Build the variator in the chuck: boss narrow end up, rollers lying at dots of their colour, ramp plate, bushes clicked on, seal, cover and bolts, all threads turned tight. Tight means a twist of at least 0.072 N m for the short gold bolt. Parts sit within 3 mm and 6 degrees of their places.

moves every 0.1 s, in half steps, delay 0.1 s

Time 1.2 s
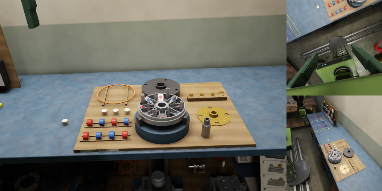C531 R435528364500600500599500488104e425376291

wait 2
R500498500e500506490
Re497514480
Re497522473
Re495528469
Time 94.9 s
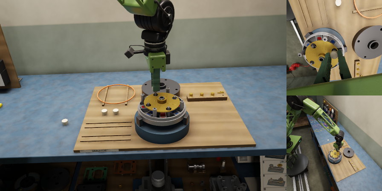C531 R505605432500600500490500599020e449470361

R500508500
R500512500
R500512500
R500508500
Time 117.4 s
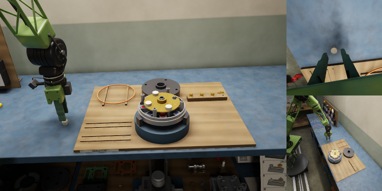C531 R424629432500600500489500599038e409466374

hold
hold
R500512500499500502496
R500526500500500500493
R500532500500500500500
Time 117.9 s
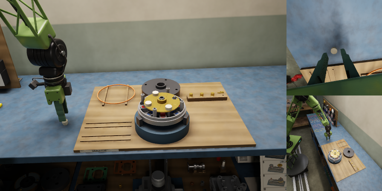C531 R423631432500600500489500599035e409468377

R498524499
R500514497
R498508499
R500502500
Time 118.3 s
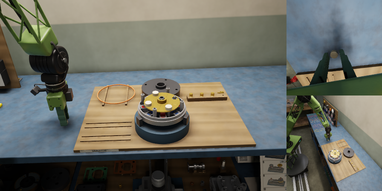C531 R423635432500600500489500599031e410470379

hold
R500500500500500500469
hold
hold
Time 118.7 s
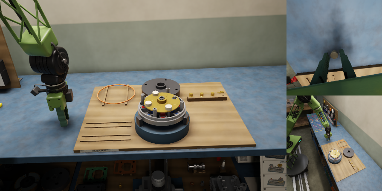C531 R423635432500600500489500599029e410470379

hold
hold
hold
hold
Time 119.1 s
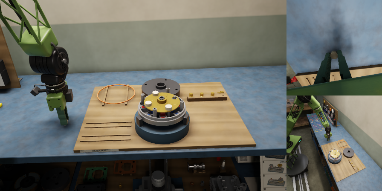C531 R423636432500600500489500599020e410470379

hold
R503486500
R508470499
R530450497
R554438497
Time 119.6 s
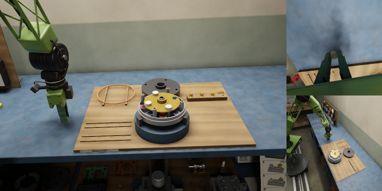C531 R425631432500600500489500599020e410468377

R574436496
R585442495
R592450495
R595454494
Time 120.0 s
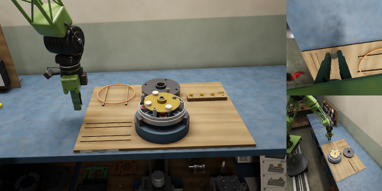C531 R443617430500600500489500599020e418462365

R598458494
R601460493
R600464495
R600468495
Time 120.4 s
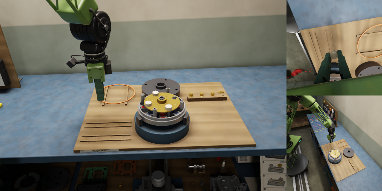C531 R462609429500600500489500599020e425461360

R601470493
R601470493
R602472495
R602476495
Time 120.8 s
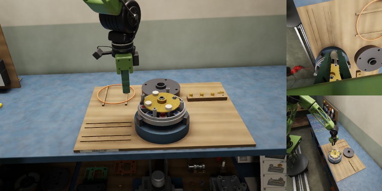C531 R484602428500600500489500599020e435462356

R603480493
R603484493
R602490495
R595500494
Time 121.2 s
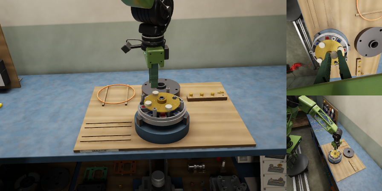C531 R506598427499600500489500599020e446466355

R572516495
R548530498
R523532499
R508528499
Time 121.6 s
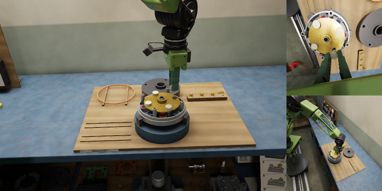C531 R520602426500600500489500599020e456471356

R500516500
hold
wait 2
R500502500
R500506500
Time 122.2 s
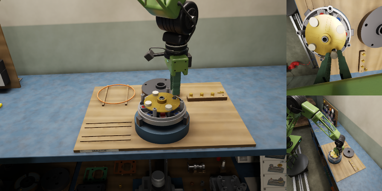C531 R520605426500600500489500599020e457473358

R500510500
R500512500
R500508500
R500504500
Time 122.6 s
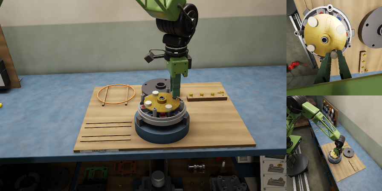C531 R520607426500600500489500599020e458473358

hold
hold
R500508500
R500516500
R500520500
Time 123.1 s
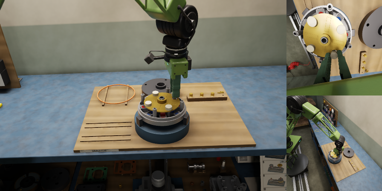C531 R520608426500600500489500599020e459474359

R500518500
R500518500
R500522500
R500524500
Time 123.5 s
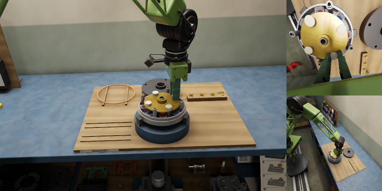C531 R520610426500600500489500599020e459475359

R500522500
R500516500
R500508500
R500502500
R500496500
hold
R500494500
hold
hold
R500500500
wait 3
R500500500500500500510
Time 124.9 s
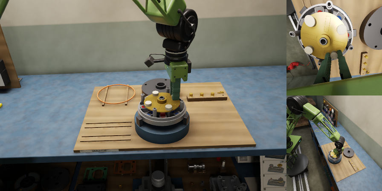C531 R520610426500600500489500599020e459475359

R500500500500500500509
hold
hold
R500494500
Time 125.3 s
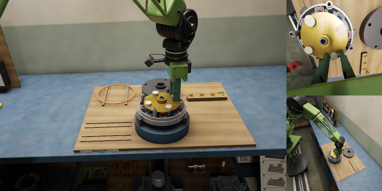C531 R520610426500600500489500599029e459475359

R500480500
R493468503500500500497
R477466511500502500500
R456474523500502500495
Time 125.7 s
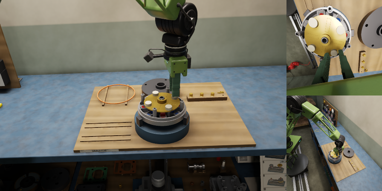C531 R519605426500600500490500599026e457473358

R434488537500502500500
R417502547500504500500
R412514550500506500500
R412518548
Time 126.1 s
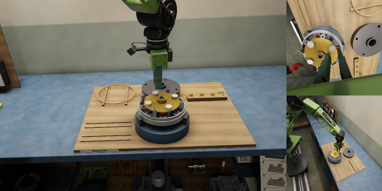C531 R505603434500600500492500600021e449470360

R415524547499504502500
R415528547499506502500
R416532548500506500500
R416534545502504501500
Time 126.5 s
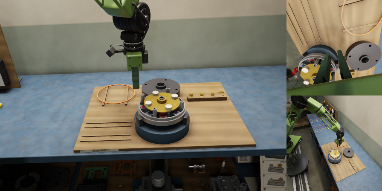C531 R486609445500600499496501600021e441471368

R420542543502504501500
R429548540500504500500
R442550532500504500500
R460548521
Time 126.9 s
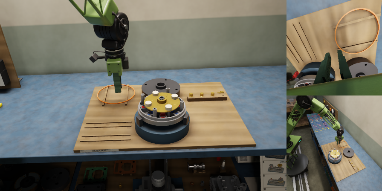C531 R470618454500600500499500600021e433475377

R481536509
R495524504
R500510500
hold
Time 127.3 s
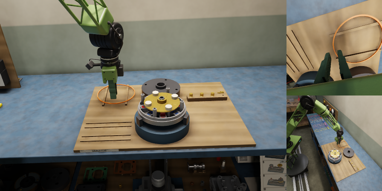C531 R466625456500600500500500600021e432479383

hold
hold
R500508500500500500497
R500518500500500500494
R500530500
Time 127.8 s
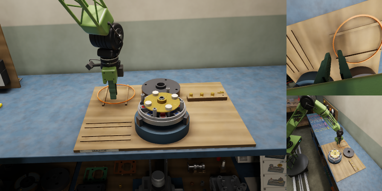C531 R466625456500600500500500600020e432479383

R498536499
R498532499
R497522500
R500510500
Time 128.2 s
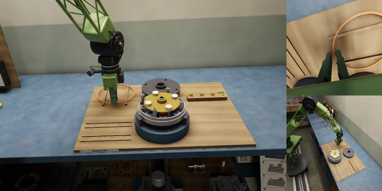C531 R466632456500600500500500600015e434482386

R500504500
hold
R500500500500500500485
hold
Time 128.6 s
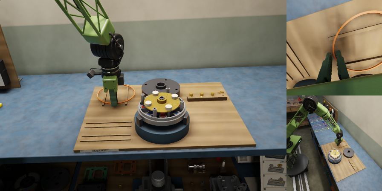C531 R466634456500600500500500600015e434483387

hold
hold
hold
hold
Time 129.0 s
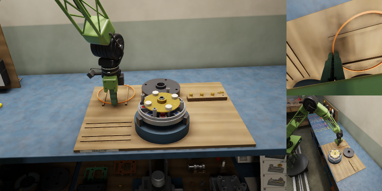C531 R466634456500600500500500600003e434483387

hold
hold
R500486500
R501470498
R509444487
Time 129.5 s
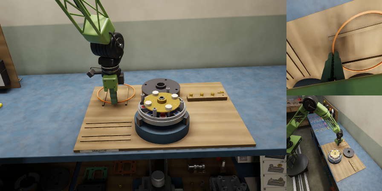C531 R466632456500600500500500600003e434483386

R520428475
R533422457
R544430445
R554440435
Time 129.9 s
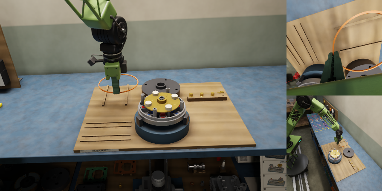C531 R471617449500600500500500600003e433474377

R557446430
R560454427
R561458425
R561464425
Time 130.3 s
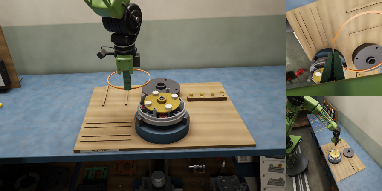C531 R484606434500600500500500600003e437466363

R562468424
R564474421
R566480422
R563488422
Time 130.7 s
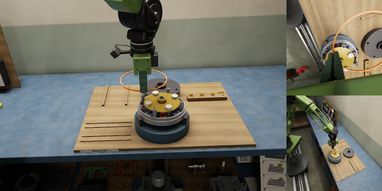C531 R497599417500600500500500600003e441461350

R560500427
R547516445
R531528463
R514532483
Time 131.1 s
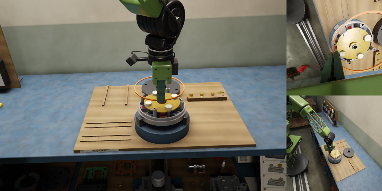C531 R508601403500600500500500600003e447460342

R505526493
R500516500
hold
hold
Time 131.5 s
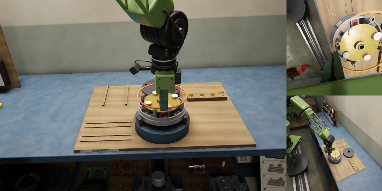C531 R510605402500600500500500600003e450462343

R499500502
hold
hold
R500512500497500500500
R500526500494500501500
